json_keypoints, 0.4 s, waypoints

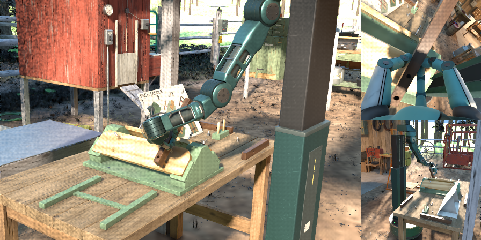R 313 203 174, 8 -91 -42, -100 -9 1, 15, tips 0 -30 155, 8 4 148, -7 4 148. Base. Camera -669 1414 641, 60 -76 -25, -78 -62 4
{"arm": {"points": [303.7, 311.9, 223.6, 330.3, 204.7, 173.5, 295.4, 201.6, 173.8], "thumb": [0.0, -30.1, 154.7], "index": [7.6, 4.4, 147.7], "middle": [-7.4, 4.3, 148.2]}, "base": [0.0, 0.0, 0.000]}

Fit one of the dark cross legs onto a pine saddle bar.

{"arm": {"points": [301.5, 308.9, 221.0, 322.9, 201.4, 171.1, 302.9, 199.3, 171.1], "thumb": [0.0, 4.9, 136.8], "index": [3.5, -9.7, 140.8], "middle": [-4.4, -8.8, 143.4]}, "base": [0.1, 0.0, 0.000]}
